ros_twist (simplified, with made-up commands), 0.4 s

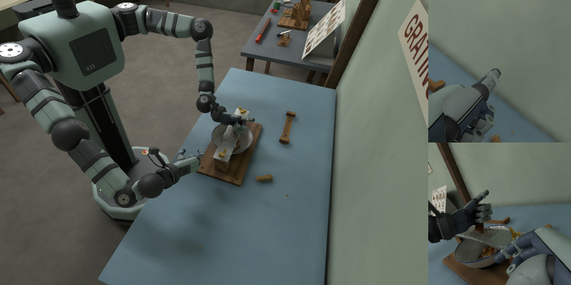R 566 -22 124, -53 76 -37, 82 57 0, 25, tips 13 13 104, 13 66 105, 5 37 62, -9 34 55. L 675 131 143, 75 -65 -11, -64 -76 12, 0, tips 53 -81 67, 19 -35 49, 4 -33 45, -10 -31 40. Base. Camera 918 -397 751, -38 54 -75, 82 58 1

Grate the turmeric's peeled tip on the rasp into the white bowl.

right_twist: {linear: {x: 0.000, y: 0.001, z: 0.000}, angular: {x: 0.00, y: 0.00, z: 0.00}}
right_gripper: {position: 0.025}
right_thumb: {thumb_x: 0.000, thumb_y: 0.000, thumb_z: 0.000}
right_index: {index_x: 0.000, index_y: 0.000, index_z: 0.000}
right_middle: {middle_x: 0.000, middle_y: 0.000, middle_z: 0.000}
right_ring: {ring_x: 0.000, ring_y: 0.000, ring_z: 0.000}
left_twist: {linear: {x: 0.026, y: -0.088, z: 0.003}, angular: {x: -0.03, y: -0.02, z: 0.02}}
left_gripper: {position: 0.000}
left_thumb: {thumb_x: 0.003, thumb_y: 0.001, thumb_z: 0.000}
left_index: {index_x: 0.000, index_y: 0.000, index_z: 0.000}
left_middle: {middle_x: 0.000, middle_y: 0.000, middle_z: 0.000}
left_ring: {ring_x: 0.000, ring_y: 0.000, ring_z: 0.000}
cmd_vel: {linear: {x: 0.000, y: 0.000}, angular: {z: 0.000}}
